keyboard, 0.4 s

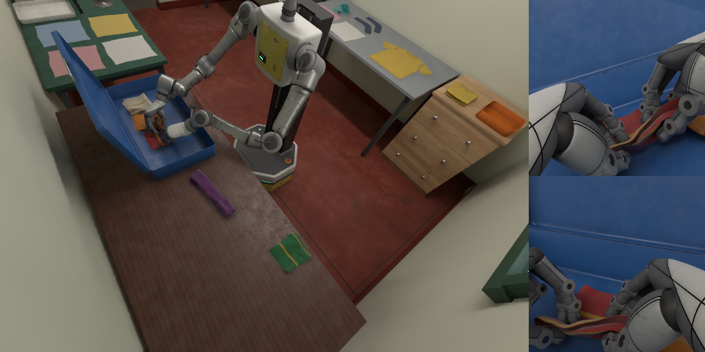R -403 965 838, 24 84 -48, -81 -10 -58, 17, tips 16 34 134, 25 67 136, 7 67 135, -11 43 71. L -350 966 796, -43 89 17, 78 26 57, 6, tips 17 -41 134, 26 -64 135, 7 -62 135, -11 -44 71. Base. Camera 1776, 12 84 53, 99 -14 0

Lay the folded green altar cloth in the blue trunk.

R> d4 w3 z8 thumb -1 -4 0 index 0 4 0 middle 0 4 0 L> d3 w2 i1 l2 z11 thumb -1 5 0 index 0 -5 0 middle 0 -4 0
